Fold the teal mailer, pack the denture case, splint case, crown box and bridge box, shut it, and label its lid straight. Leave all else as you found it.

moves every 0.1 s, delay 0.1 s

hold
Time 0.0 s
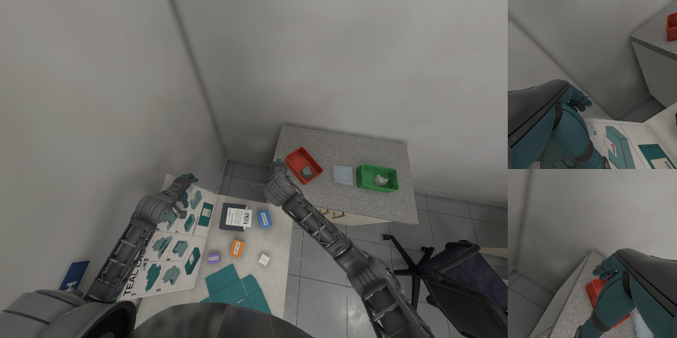C569 R519675306500600500518500598096t515488623i521606624m504606625r487607622e581640219 L430685291500600500482500402096t515512623i521394624m504394625r487393622e393632183 E511569

E492498
E474493
E456489
E453488
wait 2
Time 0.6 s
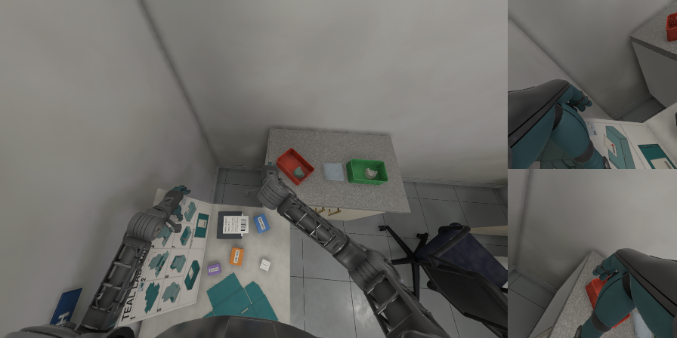C567 R515673311500600500509500600096t515488623i521606624m504606625r487607622e584638230 L427683288500600500492500400096t515512623i521394624m504394625r487393622e400629176 E503567

hold
hold
hold
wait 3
Li499500500m500513500r500505501
Li496500500m500539491r500528499
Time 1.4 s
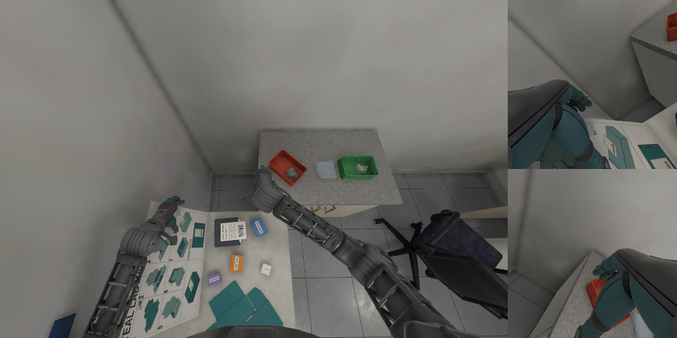C566 R508674311500600500500500600096t515488623i521606624m504606625r487607622e585638237 L423683281500600500500500400096t515512623i521394624m504394625r487393622e406630167 E500566

Li495500500m501557468r501560478
Li495500500m502547454r502559452
Lm502525459r504535447
Lr503509463
Lt494496501m501502493r500500476
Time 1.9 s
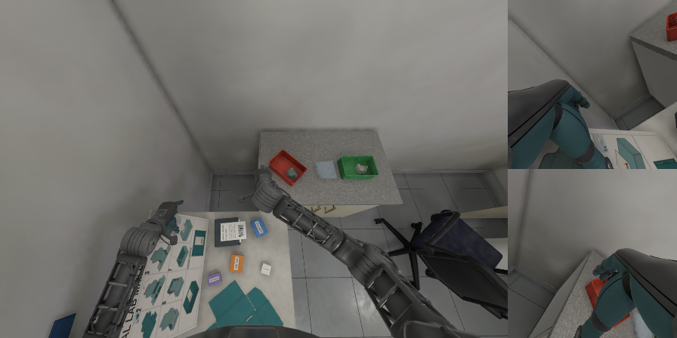C566 R508674311500600500500500600096t515488623i521606624m504606625r487607622e585638237 L424683281501600500501500400076t521516622i515395624m506455581r490459587e406630167 E500566

Lt492495502m500502498r500496486
Lt490493502r500496486
Lt489491502r500497488
Ri499500500m500491500r500498500 Lt488490503r501497488
Ri497500500m500470494r500475500 Lt486489503r502498489
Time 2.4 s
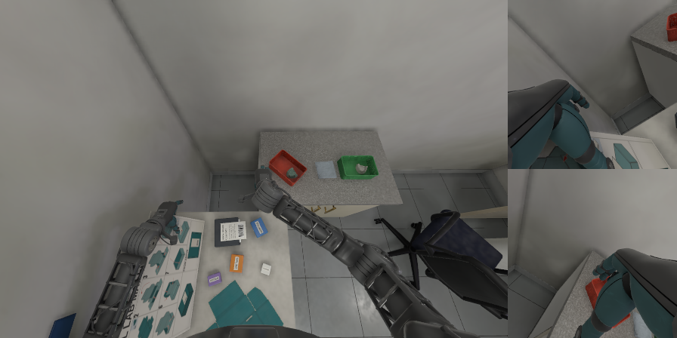C566 R508674311500600500500500600096t515488623i521606624m504606625r487607622e585638237 L423683281501600500501500400078t521518621i515395624m507455572r488459570e406630167 E500566

Ri495500500m501447474r501445484 Lt486488503r502498488
Ri495500500m502449453r502440459 Lt484487503m499502501
Rm502469457r503461446 Lt484486503m499502502
Rr502488463 Lt484485503r503497488
Rm501499492r501499483 Lt483484503r503497487
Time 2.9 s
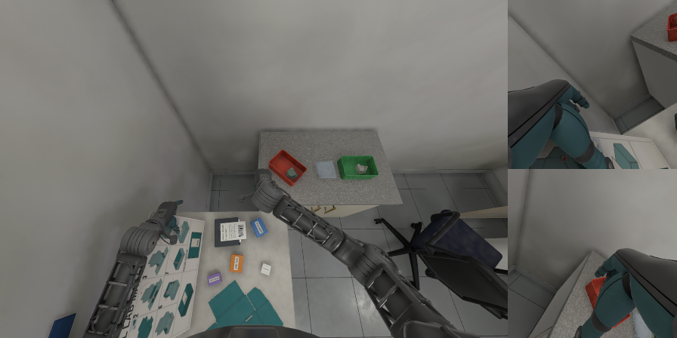C566 R508674311500600500500500600072t515488623i516605624m506545583r489541584e585638237 L423683281501600499502499400078t521517621i515395624m506455571r488460570e406630167 E500566

Rr500500495 Lt481482503m500503503
Rm500500499 Lt480481503r504497487
Lt479480503m500503504
R500497500e500497500 L499496500t478479503m499504504r504497486e498495498
R500490500e500490500 L499489500t477478503e498488498
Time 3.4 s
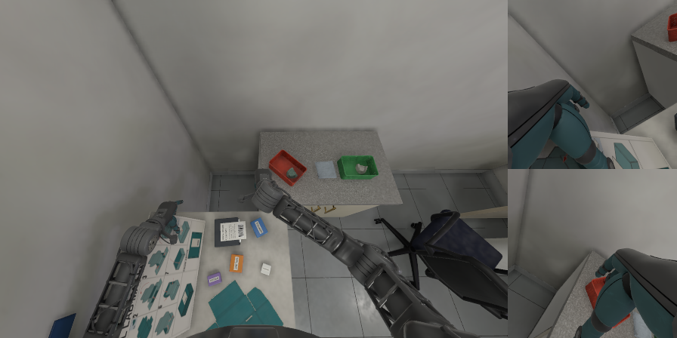C566 R508674311500600500500500600072t515488623i515605624m506544575r490540566e585638237 L424683281502600499502499400078t522517621i515395624m507455572r489460569e406630168 E500566

R500481500e500482500 L499481500t476477503m499504505e498480498
R499474501e500478501 L500474501r505497486e497476499
R499473501e500477501 L500472501t475479502e496475500
R499475500e500477501 L499474500m499505506r505497486e495476501
R500478500e500478500 L499477500t474483500r506496486e495476502
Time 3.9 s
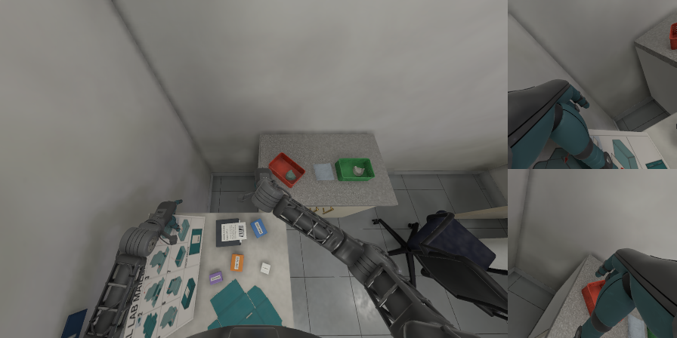C566 R506671309500600500500500600072t515488623i515605624m506544574r490540566e583639236 L422681278502600501504501400070t521509624i515395624m506454571r489461569e406630164 E500566

R500479500e500478500 L499478500t473485499m499506507r506496487e494477502
R500479500e500479499 L499478501e495477502
R499482500e500479499 L498481500t472488498m499505508r506496488e494477503
R499489500e500482498 L498488500t472489497m499505509e494481504
R499496500 Lt471490497r506495488
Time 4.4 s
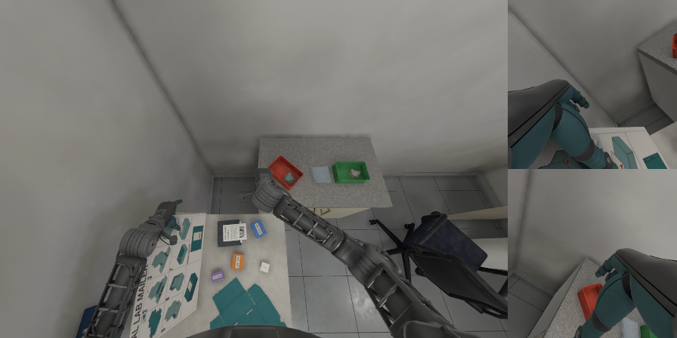C566 R510673310500600500500500600072t515488623i515605624m506544574r490540566e587640236 L426683279503600502505502400067t520507625i515395624m506455571r489460566e410631164 E500566

Lt471492496
Lt471493496
Lt471494496
Lt470495496r506495489
Lt471496496m499504510
Lt471497496
Lt471498495
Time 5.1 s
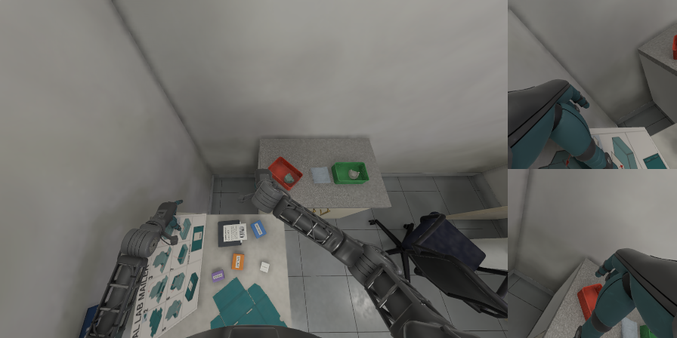C566 R507674310500600500499500600072t515488623i515605624m506544574r490540566e584638237 L423683279503600503506502400067t520507625i515395624m506456571r489461566e409630164 E500566

Lt471499495m499504510
Lt471500495
Lt470500494m499503511r506494489e505504503
Lt470501494e518509502
Lt469502493e525511502
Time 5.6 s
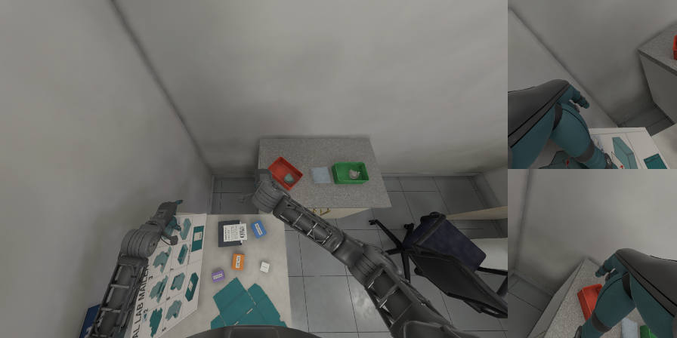C566 R507674310500600500499500600072t515488623i515605624m506544574r490540566e585638237 L423683279503600503506503400068t520508624i515395624m507456571r489461567e411631164 E500566

Lt469503493r506494490e525511503
Le524509504
Lt470504492m498503512
Lt470504492m498502512
Lt482502495m499500505r503498496
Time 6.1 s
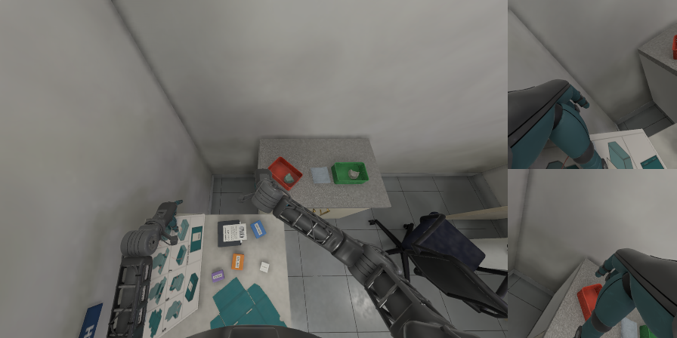C566 R507674310500600500499500600072t515488623i515605624m506544574r490540566e584638237 L423683279502600502505502400070t499512620i515395624m505459580r493456559e425635163 E500566

Lt513500504m500498494r498502503
Lt520499506m501498492r497504506
Lt517498504m501499495r497503506
Lt511499502m501499497
R506504499500499500500t500510501i500484501 L505502500500501500500t506489502i500515501r498501504
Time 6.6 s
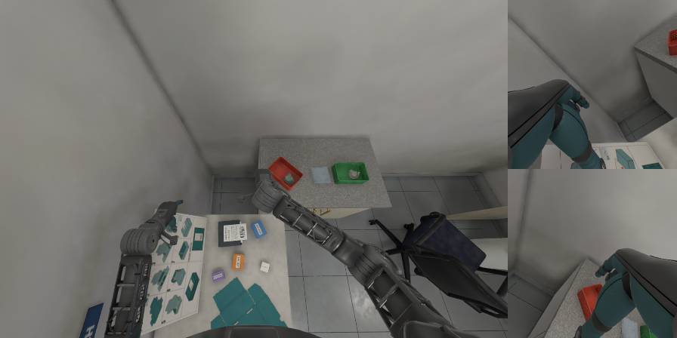C566 R507674310500600500499500600072t515488623i515605624m506544574r490540566e585638237 L423683279500600500501500400072t510513622i515395624m506457575r491459563e423635164 E500566

R519512497500498500500t500512501i500483498 L514506500500502500500t503485502i500517498e496499500
R532519495500497500500t500513501i500485496 L523511499500503500500i500515496e495499500
R537521495500496500500t500510497i500493492 L526512498500503500500t500492497i500508492e496499500
R536521494500495500500t500511491i500495493 L526512498500503500500t500491491i500505493e495500501
R535521495500496500500t500507491i500496492 L526511498500503500500t500495493i500504493e496500502
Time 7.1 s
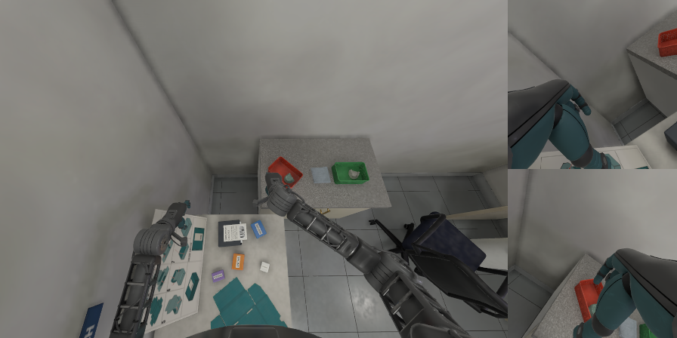C566 R519681309500600500494500600045t515504623i515585619m506544574r490540566e595637232 L432687279500600500498500400045t515496623i515415619m506456574r490460566e422635164 E500566

R534522493500496500500t500502494 L525512498500503500500t500497494i500502495e502502502
R532521491500496500500t500502497i500499500 L526512498500503500500t500497495i500499500
R528521487500496500500t500507498i500494499m500500498r500500498 L526512499500503500500t500494498i500504500m500500499r500500499e508503503
R523520482500496500500t500502496i500500499m500500499r500500499 L525511499500503500500t500499497i500500499m500501500r501500500e500502505
R518519477500496500500i500501499m500500501r500500501 L523512497500503500500t500498501i500504499r500500499e495501505
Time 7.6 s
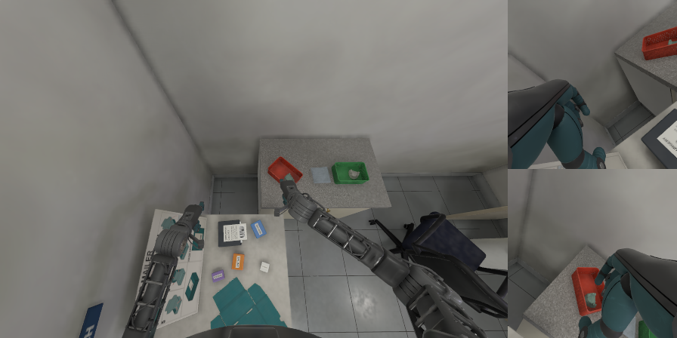C566 R535692304500600501487500599033t515513614i515579613m506544574r490540565e609631224 L445693278500600500492500400035t515487614i515419614m506456574r490460566e424636165 E500566

R513519472499496500500m500500501r500500501 L521513495500504500500t501494499i501506498m500500498r500500497e499501502
R509518468499497500500 L519514492500504500500t500500498i500499500m500499500r499500500
R506517465500497500500 L516515490500504499500t500502497m500500501r500500501
R503517462500497500500 L513517486499504499500
R503517462500497501500 L509518484499505500500i500498500
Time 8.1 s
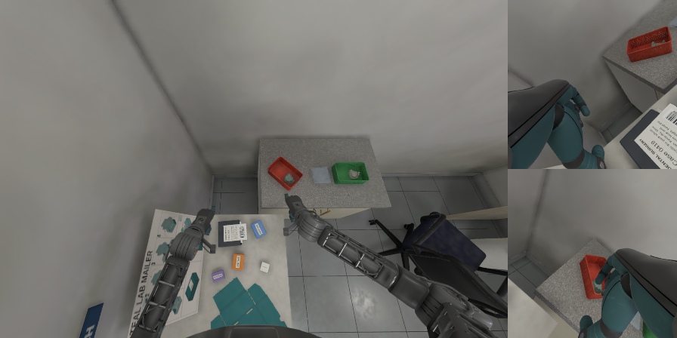C566 R541701288500600500481500598036t515512611i515582613m506544574r490540566e617627214 L455701275500600500486500401034t515487612i515420613m506456574r490460566e424636166 E500566

R503518462500497500500 L506518483500505501500
R504517462500496500500 L506518481500505500500
R502517462500496500500e507494483 L505519479500505500500
R503517463500497500500 L504519480500505500500
R502514469500498500500 L503516484500504500500
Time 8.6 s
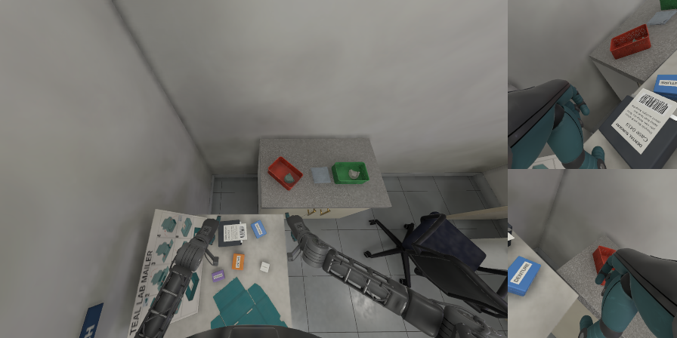C566 R543710269500600500475500597036t515512611i515582613m506544574r490540566e621624203 L458710265499600500477500403035t515488611i515418613m506457575r490460566e422633162 E500566

R501508482 L502508491
R501502496500499500500
hold
hold
hold
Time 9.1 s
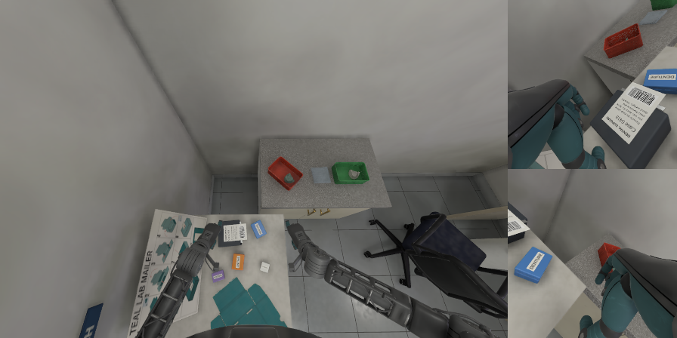C566 R543713263500600500473500596036t515512611i515582613m506544574r490540566e622623199 L459713262499600500474500403035t515488611i515418613m506457575r490460566e421632160 E500566

L514500471
L526500447e514475464
L524501452e509478470
L509499482e502491489
L501499501e500499499
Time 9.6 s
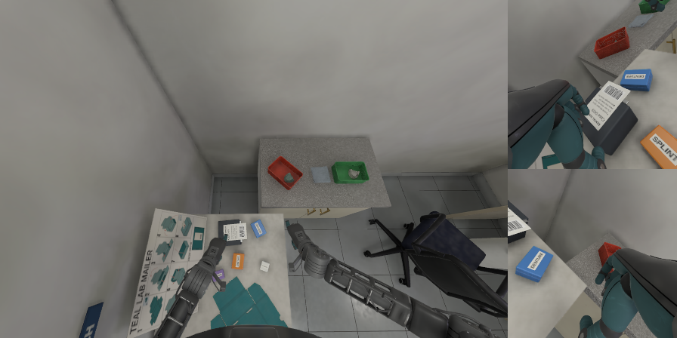C566 R543713263500600500473500596036t515512611i515582613m506544574r490540566e621623199 L466713247499600500474499403035t515488611i515418613m506457575r490460566e425625151 E500566

Le499500501
hold
hold
hold
B498500506
B493500516
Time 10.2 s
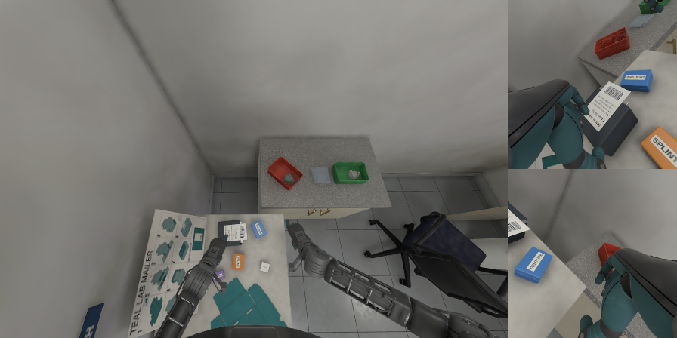C566 R543713263500600500473500596036t515512611i515582613m506544574r490540566e621623199 L466713247499600500475499403035t515488611i515418613m506457575r490460566e425625150 E500566

B488500529
B483500541
B478501552
B474502561
B470503569
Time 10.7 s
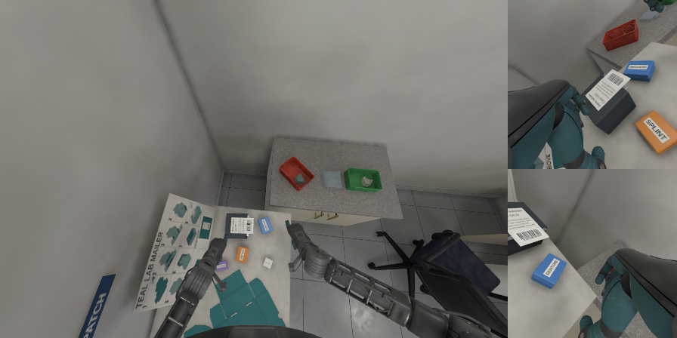C565 R540713264500600500472500596036t515512611i515582613m506544574r490540566e618624199 L462713248499600500475499403035t515488611i515418613m506457575r490460566e421626154 E500566

B467504576
B465507580
L500500499 B465510583
B465511583
B466512582
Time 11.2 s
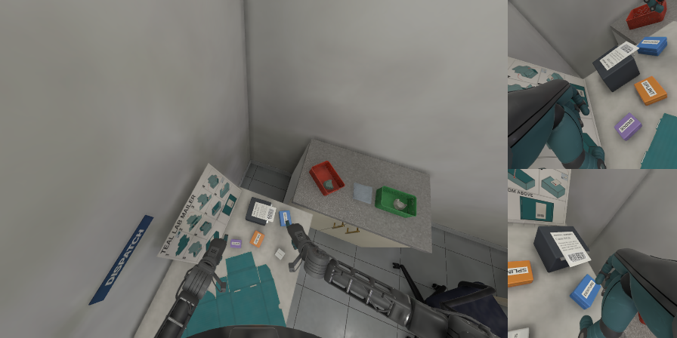C566 R538714263500600500471500596036t515512611i515582613m506544574r490540566e618624198 L461714246499600500476499403035t515488611i515418613m506457575r490460566e421626152 E500566

B469515579
B472516574
B475515567
B479514559
B484512549
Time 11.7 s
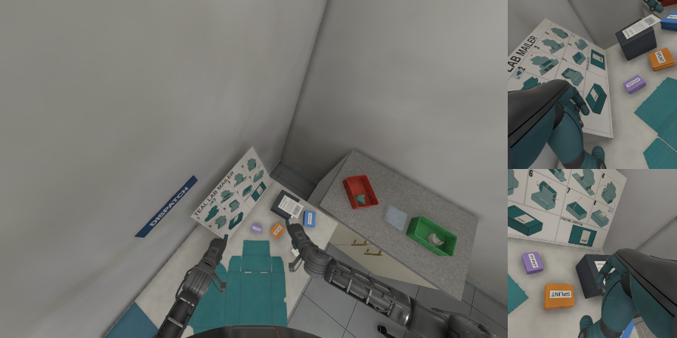C566 R537714263500600500472500596036t515512611i515582613m506544574r490540566e617625199 L460714246500600499476499403035t515488611i515418613m506457575r490460566e420626152 E500566

B488510538
B492507526
B496504514
hold
hold
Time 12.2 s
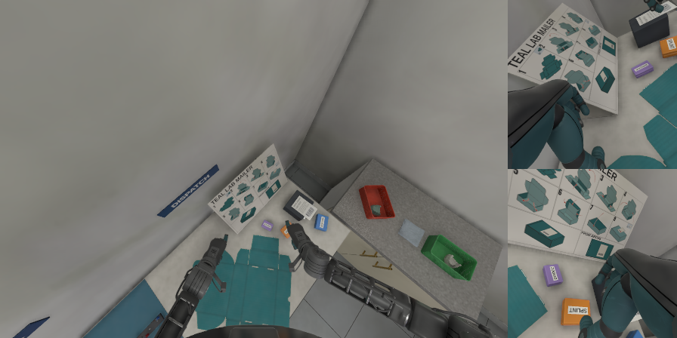C565 R541712266500600500474500597036t515512611i515582613m506544574r490540566e618623202 L464712252499600500473499404035t515488611i515418613m506457575r490460566e421625155 E500566

hold
hold
hold
R499508474494493498500 L494504473497497501500e495486487
R498516449488487495500 L488508447494495501500e496471473
R497521432485484494500 L485511429492494501500e499462467
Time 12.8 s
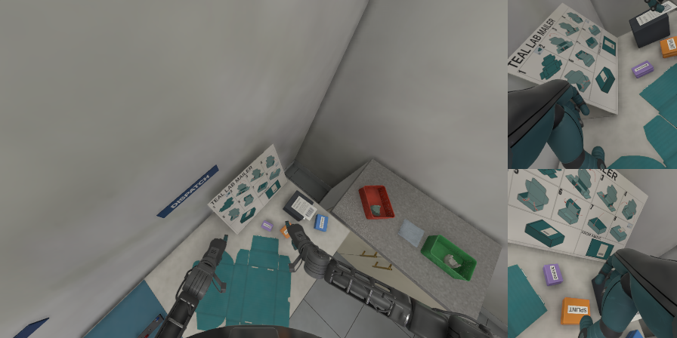C565 R541713264501600498471502596036t515512611i515582613m506544574r490540566e619622201 L463713249499600499475498403035t515488611i515418613m506457575r490460566e421623154 E500566

R496520435485484494500 L485510433492494502500e500464471
R498519442486485493500 L486509440493494502500e502467477
R498517447488486493500 L488508446493495501500e497472483
R497513458491489495500 L489508449493495501500e473480496
R499507477495494497500 L488508449493495501500e448487509
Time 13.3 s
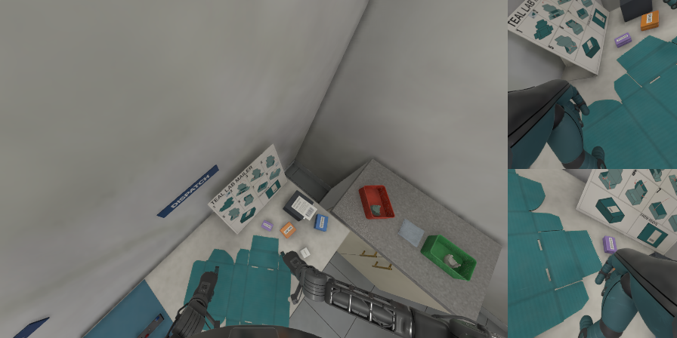C565 R540723232516596476449529581036t515512611i515582613m506544574r490540566e619621201 L456718216498599485485485402035t515488611i515418613m506457575r490460566e420606140 E500566

R499502493498498499500 L486508447494495501500e442489517
L486508443493494500500e450490519
R500500501 L486510437492493500500e461491518
L484510433492493500500e470492515
L485510434492493500500e480494511
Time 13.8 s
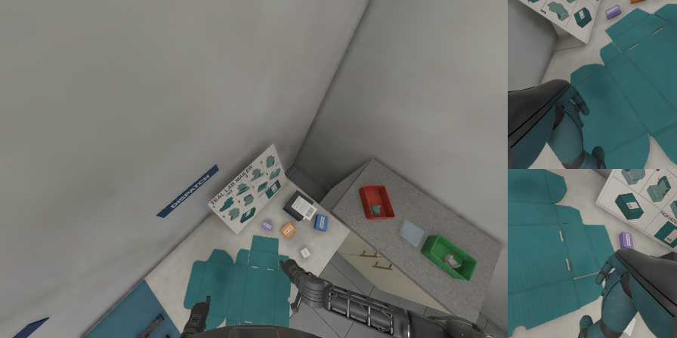C565 R540725225520594472446534577036t515512611i515582613m506544574r490540566e619622200 L449722187498596473494473404035t515488611i515418613m506457575r490460566e397599147 E500566

L489507454494495500500e489497506
L496503480e496500503
hold
hold
hold
